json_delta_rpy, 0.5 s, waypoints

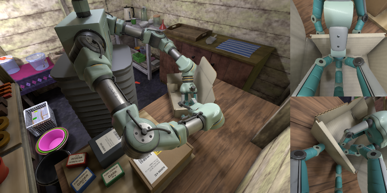R 480 -288 865, 10 69 -71, 91 22 35, 74, tips 0 -48 146, 37 21 147, -39 22 147. L 486 -249 841, -9 -63 -77, -91 -26 32, 0, tips 0 7 146, 5 -3 147, -7 -3 146. Base. Camera 203 -729 1435, 6 73 -68, 99 -15 -6

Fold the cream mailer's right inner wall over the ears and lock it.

{"right": {"position": {"x": 0.6, "y": 5.0, "z": -1.7}, "rotation": {"roll": 0.3, "pitch": -0.1, "yaw": 0.0}, "grip": 0.21, "thumb": {"thumb_x": 0.0, "thumb_y": 20.4, "thumb_z": -2.5}, "index": {"index_x": -16.9, "index_y": -10.0, "index_z": -4.0}, "middle": {"middle_x": 20.0, "middle_y": -10.9, "middle_z": -4.3}}, "left": {"position": {"x": -1.8, "y": -13.2, "z": 3.5}, "rotation": {"roll": -0.1, "pitch": -0.1, "yaw": 0.5}, "grip": 0.17, "thumb": {"thumb_x": 0.0, "thumb_y": -20.9, "thumb_z": -13.1}, "index": {"index_x": -27.0, "index_y": 16.3, "index_z": -22.6}, "middle": {"middle_x": 26.7, "middle_y": 14.5, "middle_z": -21.5}}, "base": {"forward": 0.0, "left": -0.2, "turn_left": 0.0}}
